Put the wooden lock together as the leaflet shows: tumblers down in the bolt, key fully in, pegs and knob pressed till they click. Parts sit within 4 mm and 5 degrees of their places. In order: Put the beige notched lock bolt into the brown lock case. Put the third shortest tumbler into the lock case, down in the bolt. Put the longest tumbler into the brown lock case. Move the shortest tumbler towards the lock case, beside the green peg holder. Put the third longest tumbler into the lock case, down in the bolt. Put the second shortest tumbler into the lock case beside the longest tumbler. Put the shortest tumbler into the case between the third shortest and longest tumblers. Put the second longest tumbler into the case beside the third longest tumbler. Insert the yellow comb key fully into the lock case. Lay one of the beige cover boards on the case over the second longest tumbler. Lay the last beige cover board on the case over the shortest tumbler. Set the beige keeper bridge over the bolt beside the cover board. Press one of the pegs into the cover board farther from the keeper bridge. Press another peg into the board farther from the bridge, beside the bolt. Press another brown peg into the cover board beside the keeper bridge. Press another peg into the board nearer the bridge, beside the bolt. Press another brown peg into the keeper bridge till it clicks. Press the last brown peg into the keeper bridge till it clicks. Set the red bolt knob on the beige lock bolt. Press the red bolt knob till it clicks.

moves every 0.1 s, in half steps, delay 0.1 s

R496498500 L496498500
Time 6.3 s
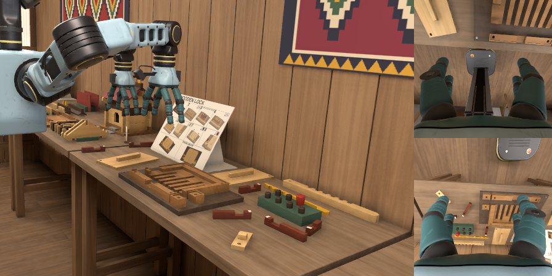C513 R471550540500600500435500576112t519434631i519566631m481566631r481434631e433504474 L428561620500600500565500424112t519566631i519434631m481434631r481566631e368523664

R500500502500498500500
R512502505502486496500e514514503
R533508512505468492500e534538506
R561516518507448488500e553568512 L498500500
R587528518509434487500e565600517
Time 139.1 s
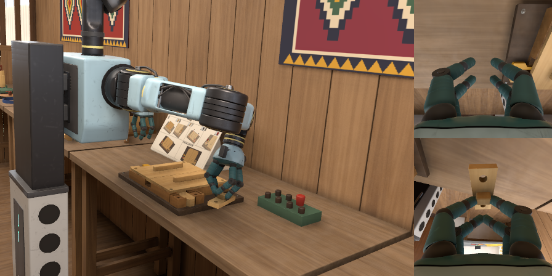C513 R512600530477591465582499443017t518484629i519518631m481505626r481495626e512534475 L439595669500600500560500420025t518520631i519479631m481479631r481521631e363532675

R403500627502542502500
R407502618502536502500
R416506604502528500500
R436508580502520500500
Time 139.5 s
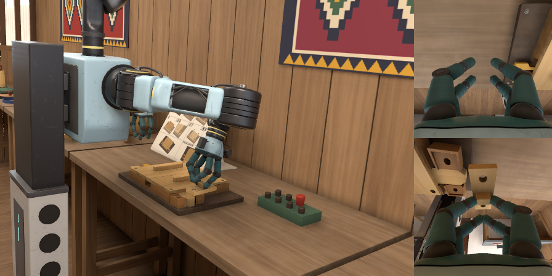C513 R497600551469591471567499426017t518484630i519517631m481505626r481495626e520535492 L438595670500600500560500420025t518520631i519479631m481479631r481521631e362533675

R454512555502514502500e514506557
R474512530
R487512513t501524489m500475483r500524483
R496508504
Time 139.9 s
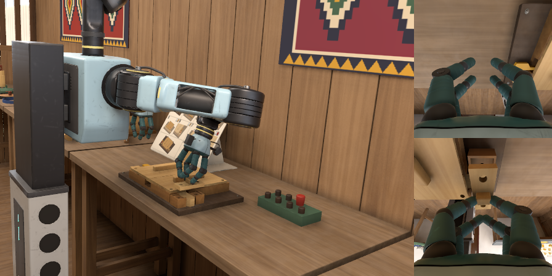C513 R489601562466590474560499420017t518484630i519517631m481505626r481495626e524537503 L438595670500600500560500420025t518520631i519479631m481479631r481521631e362532675

R498506500
hold
hold
Ri500461474m500476483
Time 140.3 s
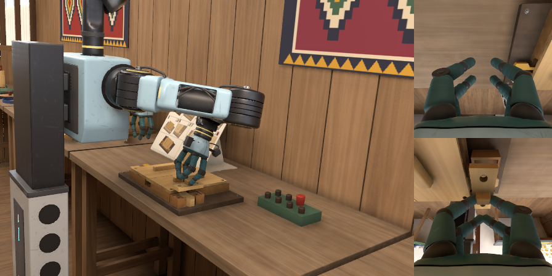C513 R488603562466590474560500420017t519484630i519517631m481505627r481495626e524537503 L438595670500600500560500420025t518520631i519479631m481479631r481521631e362532675

hold
hold
L500498498
R500500496 L500498496
hold
L500498496
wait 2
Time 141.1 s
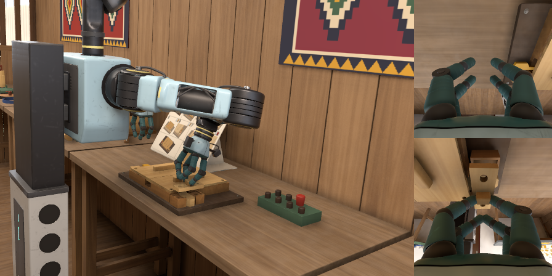C513 R488603562466590474560500420017t519484630i519517631m481505627r481495626e524537503 L439595670500600500560500420025t518520631i519479631m481479631r481521631e362532675

Rt499524489i500461475r500523484
hold
R500506494512498503500
R503518486530494506500
R503524482535494509500
